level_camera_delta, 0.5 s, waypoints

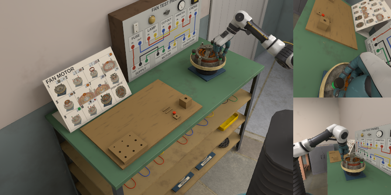R 373 942 1377, 0 100 0, -93 0 -36, 10, tips 15 30 124, 15 66 126, 7 43 74, -10 40 66, -21 39 60. Base. Camera 1098, -3 67 74, 100 4 0

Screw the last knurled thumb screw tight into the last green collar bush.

R501501499500589500490t505532485i508463483m500500496r500500496l501500496 B500500500
